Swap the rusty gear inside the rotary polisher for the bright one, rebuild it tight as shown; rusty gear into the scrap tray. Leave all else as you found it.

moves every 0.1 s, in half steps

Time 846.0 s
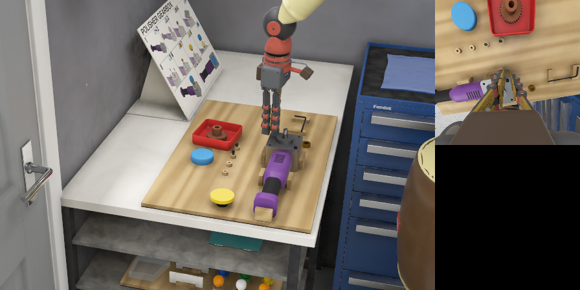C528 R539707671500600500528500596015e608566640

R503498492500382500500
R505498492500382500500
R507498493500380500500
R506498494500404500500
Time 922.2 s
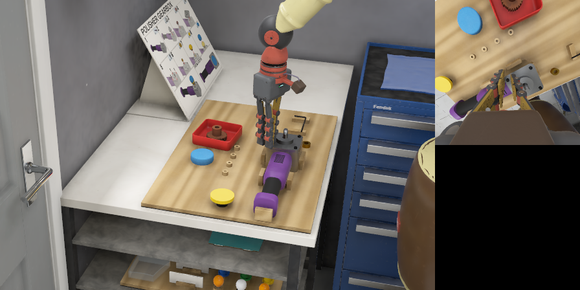C528 R535707655500600500557500582015e607565633

R499498494500380500500
R502498494500380500500
R503498495500380500500
R504498493500380500500
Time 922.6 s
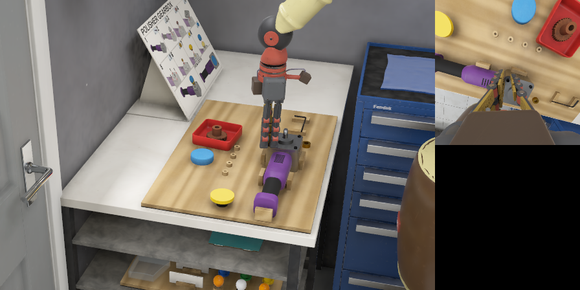C528 R535707654500600500477500597015e607565633

R506498494500380500500
R508498495500380500500
R508498498500380500500
R508498498500380500500
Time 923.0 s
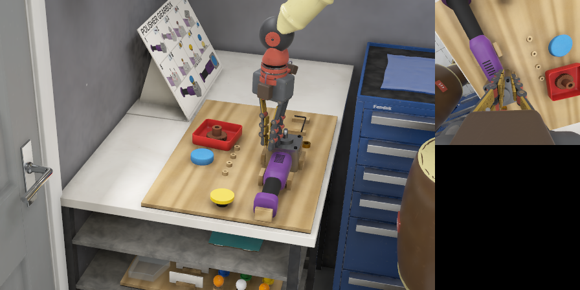C528 R536707653500600500412500548015e607565632

R509498501500380500500
R508498503500380500500
R505498510499380502500
R506498509499388502500
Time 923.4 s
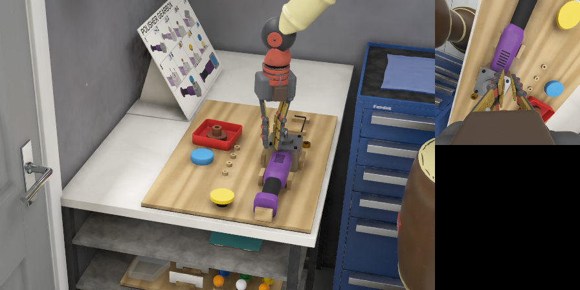C528 R537707652500600500406500467015e608565633

R507498504500426500500
R504498500502468501500
hold
hold
